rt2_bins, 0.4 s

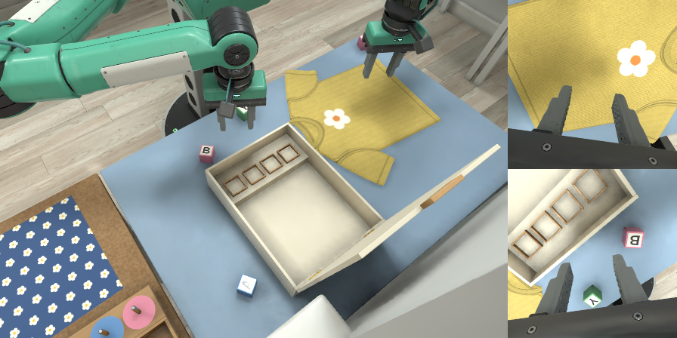R 482 -232 911, -1 0 -100, -49 -87 0, 46. L 527 134 899, 0 0 -100, -48 -88 0, 46. Camera 882 -466 1474, -43 30 -85, 56 83 1

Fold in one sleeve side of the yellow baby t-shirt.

0 145 176 124 128 128 78 149 141 150 123 128 128 79 148
